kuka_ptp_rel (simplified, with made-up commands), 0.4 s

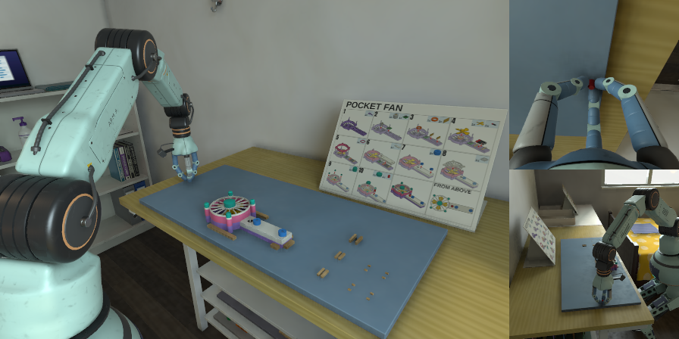R joints -38 41 74 -8 56 -22, 459 371 32, 0 0 -100, 44 90 0, 10, tips 0 -18 147, 9 5 148, -10 5 148. Torso joints 147. Base. Camera -111 -498 441, 67 64 -37, 67 -74 -6

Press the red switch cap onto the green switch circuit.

GRIP(0.0)
SET_thumb({thumb_x 0.0, thumb_y 2.8, thumb_z -1.3})
SET_index({index_x -2.9, index_y -0.7, index_z -1.9})
SET_middle({middle_x 1.8, middle_y -0.5, middle_z -1.9})
